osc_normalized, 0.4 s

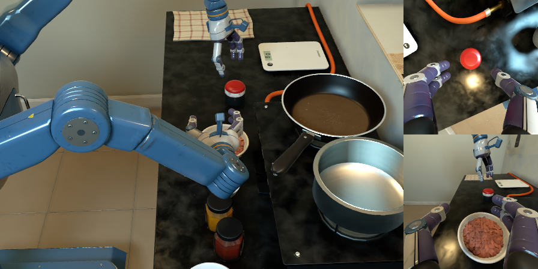R 628 85 975, -7 98 -18, 100 7 0, 78, tips 0 -48 146, 12 47 147, -12 47 147. L 690 362 952, 22 -13 -97, -51 -86 0, 76, tips 0 47 145, 12 -46 147, -12 -46 147. Camera 586 -790 1720, 1 74 -67, 100 -3 -2

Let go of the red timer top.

[0.000, 0.000, 0.000, 0.000, 0.000, 0.000, -0.24, 0.000, 0.000, 0.000, 0.000, 0.000, 0.000, 0.000, 0.000, 0.000, -0.017, 0.005, 0.082, 0.000, 0.000, 0.000, -0.22, 0.000, 0.000, 0.000, 0.000, 0.000, 0.000, 0.000, 0.000, 0.000]
